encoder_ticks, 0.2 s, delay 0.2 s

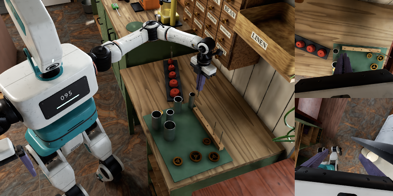R joints -2 123 34 117 -46 99 -125, 300 -310 396, -1 0 -100, -22 -97 0, 128. L joints 80 91 -74 88 -90 96 -105, 360 591 198, 0 1 -100, 98 -20 0, 3. Torso joints 315. Base. Camera 852 -265 1128, -49 48 -72, 71 70 -2
2028,3445,2438,3384,1528,3172,623,128,2959,3088,1208,3050,1019,3142,854,3,315,0,0,2048

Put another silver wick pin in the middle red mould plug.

2028,3445,2438,3385,1528,3171,623,128,2932,3262,1166,3107,1060,3079,743,0,316,0,0,2048
